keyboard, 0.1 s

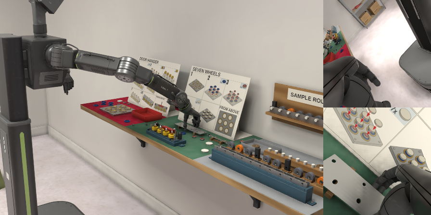R 151 622 1889, 0 100 0, 81 0 59, 49, tips 12 4 105, 20 65 106, 5 66 106, -8 34 55, -18 32 50. L -587 562 2384, 0 100 0, -47 0 88, 18, tips 13 -18 104, 13 -61 106, 6 -37 62, -8 -34 55, -18 -33 50. Base. Camera 640, 0 27 96, 100 -1 0

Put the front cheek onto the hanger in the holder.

R> x19 thumb 0 10 -1 index 0 -5 -1 middle 0 -5 -2 ring 0 0 -2 little 0 0 -1 L> x1
